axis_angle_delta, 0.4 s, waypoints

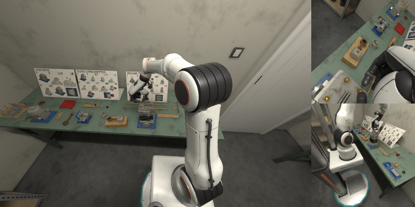R 537 295 1044, 3 -22 -98, -11 97 -22, 4, tips 24 48 155, 26 85 157, 9 62 105, -14 57 94, -30 56 84. Base. Head 3 49. Camera 19 162 1634, 65 3 -76, 5 -100 0

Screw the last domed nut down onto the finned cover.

position: -0.1 0.3 -0.7; rotation: 0.24 0.15 0.96 37.0; gripper: 0.4; thumb: -0.1 0.0 0.0; index: 0.0 0.0 0.0; middle: 0.0 0.0 0.0; ring: 0.0 0.0 0.0; little: 0.0 0.0 -0.1
